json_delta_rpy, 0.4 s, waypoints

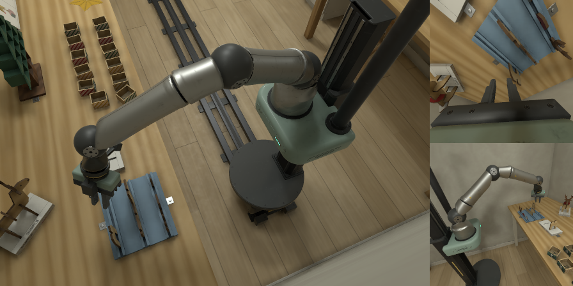R 741 150 970, 24 27 -93, -76 65 0, 24. Base. Camera 574 517 1816, -21 -44 -87, -92 38 3

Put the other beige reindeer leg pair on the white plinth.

{"arm": {"position": {"x": 5.6, "y": 78.4, "z": -23.0}, "rotation": {"roll": 0.4, "pitch": 0.1, "yaw": 24.8}}, "base": {"forward": 0.0, "left": -0.1, "turn_left": 0.0}}
